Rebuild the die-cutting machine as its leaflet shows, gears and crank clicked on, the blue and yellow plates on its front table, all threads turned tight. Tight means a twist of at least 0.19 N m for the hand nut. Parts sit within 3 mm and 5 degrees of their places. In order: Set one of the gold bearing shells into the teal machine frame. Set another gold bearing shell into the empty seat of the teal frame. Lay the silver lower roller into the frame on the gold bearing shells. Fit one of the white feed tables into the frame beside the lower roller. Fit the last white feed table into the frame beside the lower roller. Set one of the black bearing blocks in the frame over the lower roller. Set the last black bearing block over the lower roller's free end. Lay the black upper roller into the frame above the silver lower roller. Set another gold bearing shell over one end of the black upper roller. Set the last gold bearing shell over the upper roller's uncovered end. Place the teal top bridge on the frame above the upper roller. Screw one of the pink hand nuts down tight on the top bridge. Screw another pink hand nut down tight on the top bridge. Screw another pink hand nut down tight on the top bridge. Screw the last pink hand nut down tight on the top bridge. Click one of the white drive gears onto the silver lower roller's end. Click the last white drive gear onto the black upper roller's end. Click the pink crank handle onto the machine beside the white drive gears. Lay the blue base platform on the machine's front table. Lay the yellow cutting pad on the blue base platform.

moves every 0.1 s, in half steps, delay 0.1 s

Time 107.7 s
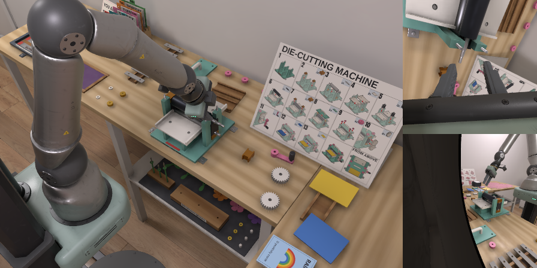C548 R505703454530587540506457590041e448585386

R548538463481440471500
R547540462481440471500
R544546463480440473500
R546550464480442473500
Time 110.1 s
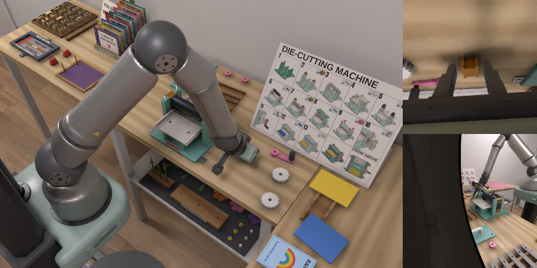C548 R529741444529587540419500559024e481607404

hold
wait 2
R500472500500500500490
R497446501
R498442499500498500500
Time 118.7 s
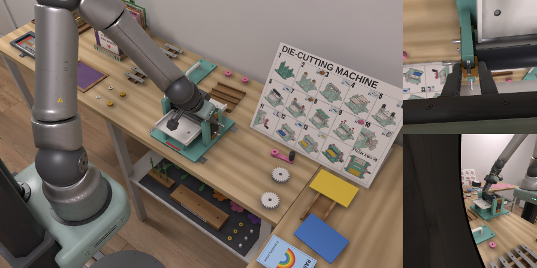C548 R501715462531586539422500563025e428592437

hold
hold
R500500500499500502510
R500500500499500502508
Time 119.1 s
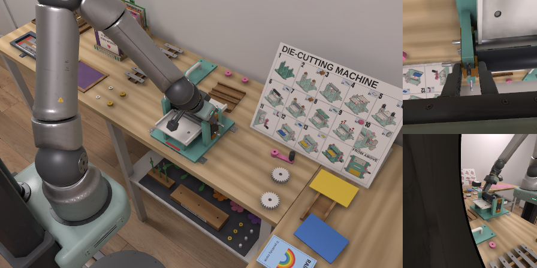C548 R501715462531587539422500563026e429592437

R500500500500500500500
hold
hold
hold
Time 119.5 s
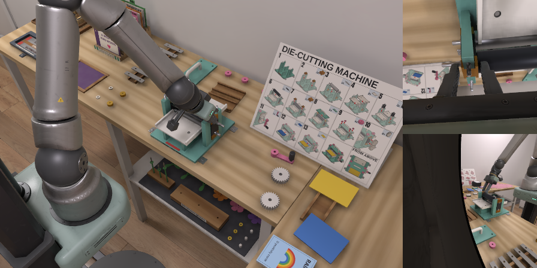C548 R501715462531587539422499563033e429592437

hold
R497474496
R494448493502502501500
R494442495508514502500
R497450507514528502500e475474440
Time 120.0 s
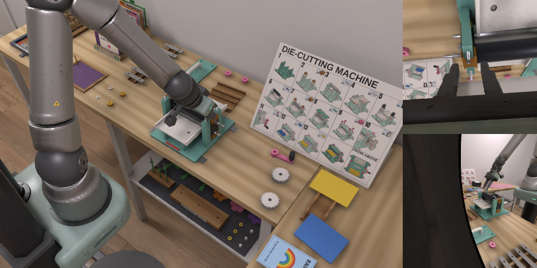C548 R500706461532586540425497566033e426586425

R498458532520540505500
R498464552523550507503
R497474572522554506500
R495480582519556507500
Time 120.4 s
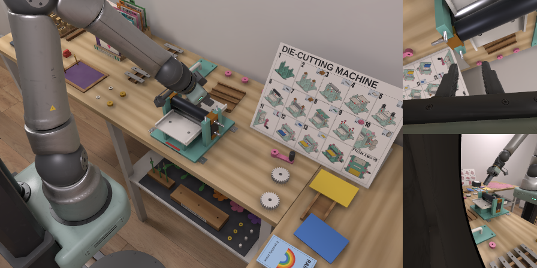C548 R499698472543581540454482587036e421584420

R494486588519558507500
R497488587520558505500e503514537
R495494586520556505500
R495498586522556506500
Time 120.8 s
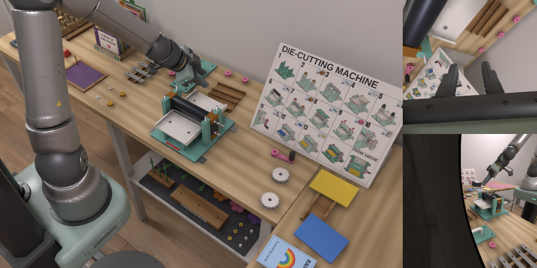C548 R498696491555578529496467594036e420587428

R491504584521556508500
R491506580523554508500
R494508574524554509500
R493510572524554509500
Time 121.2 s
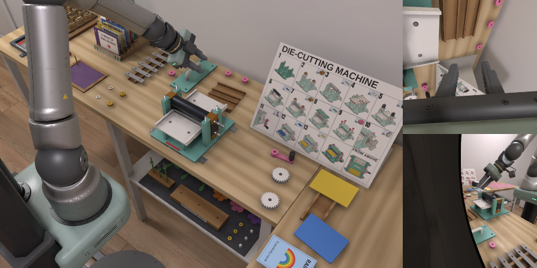C548 R496697509560578518537453580036e419594443

R494514570525552512500
R492516569526552515500
R491516566525552516500
R490520564523550517500
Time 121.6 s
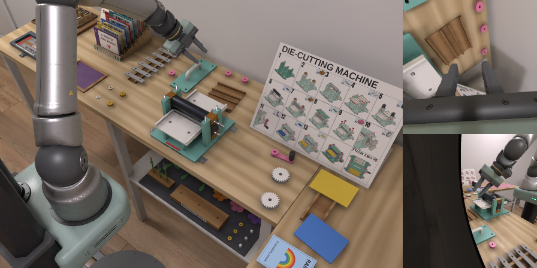C548 R494701524557582508570446547036e421604455

R489522561522550519500
R490526559523550522500
R489528557521550525500
R490530555520550527500
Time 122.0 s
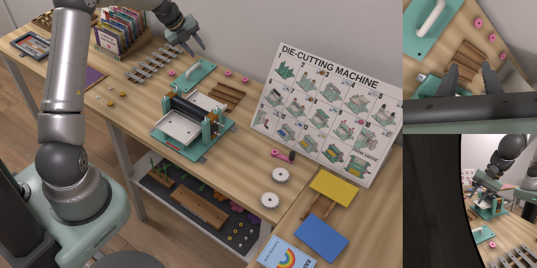C548 R492706538545589502589455507036e427615465

R490536550518550528500
R489540546515550529500
R489542541514548531500
R488544534512546532500
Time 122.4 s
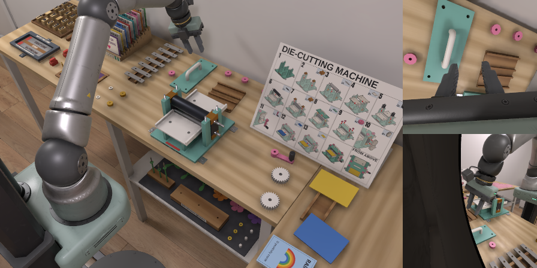C548 R489715548524597500592478467036e436629472

R490546522506544534500
R490546513504540533500
R495544506503528521500
R496540503501514512500
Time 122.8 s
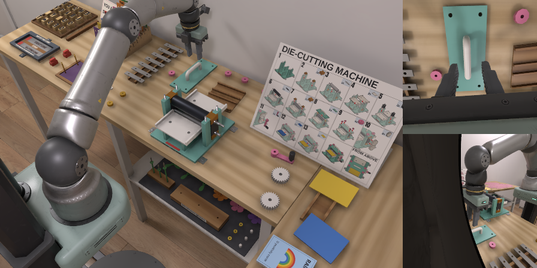C548 R487725552502600500580498441036e446641475

R497526501
hold
hold
hold
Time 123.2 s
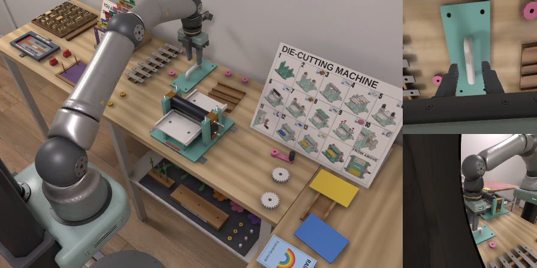C548 R487728552500600500579500439036e447643475

R501520503
R502540505
R503544504
R502532501
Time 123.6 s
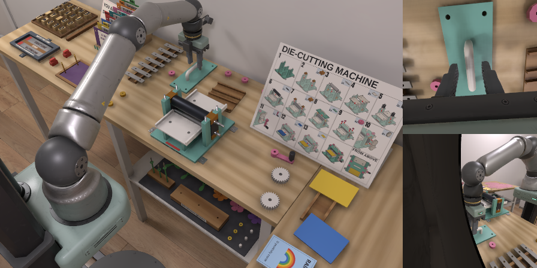C548 R487735553500600500579500439036e447648477

R500518500
hold
hold
R500500500500500500472
